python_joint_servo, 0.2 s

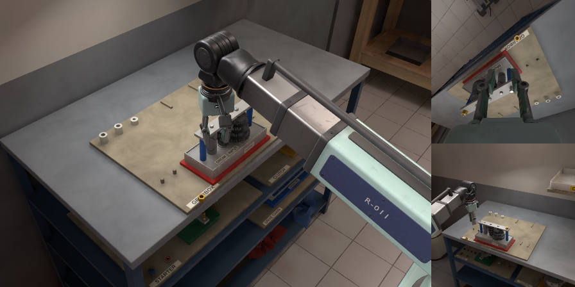R joints 2 103 72 72 -1 -103 31, 639 -26 174, 0 -1 -100, 55 84 -1, 32. Torso joints 614. Base. Camera 125 540 826, 50 -55 -66, -73 -68 1
arm.servo_j([0.041, 1.799, 0.072, 0.072, -0.010, -1.795, 0.539])
arm.gripper.move(0.032)
torso.move(0.614)
base.move(0.000, 0.000, 0.000)

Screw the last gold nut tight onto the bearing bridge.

arm.servo_j([-0.038, 1.734, 0.062, 0.062, -0.002, -1.736, 0.268])
